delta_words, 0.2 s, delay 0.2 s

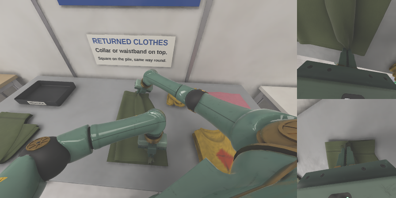R -69 532 601, -40 85 34, 91 40 9, 4. L 11 527 180, -4 98 -18, 100 3 -8, 4. Base. Head -30 45. Camera 575, 0 71 71, 100 0 0

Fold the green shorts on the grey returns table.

R right 9 down 9 ccw 1 tipleft 2 close 4 L right 16 down 17 near 1 tipaway 0 close 4 B500500500
